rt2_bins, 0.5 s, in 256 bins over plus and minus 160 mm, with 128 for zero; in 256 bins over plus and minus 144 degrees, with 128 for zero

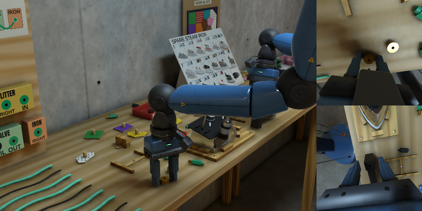R 465 -76 95, -5 26 -96, 98 17 0, 48. L 391 420 15, 0 0 -100, -21 -98 0, 42. Base. Camera -308 1007 536, 73 -60 -33, -64 -77 -2

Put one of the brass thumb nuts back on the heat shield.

0 128 128 128 128 128 128 124 128 127 128 128 128 128 213 128 128 128
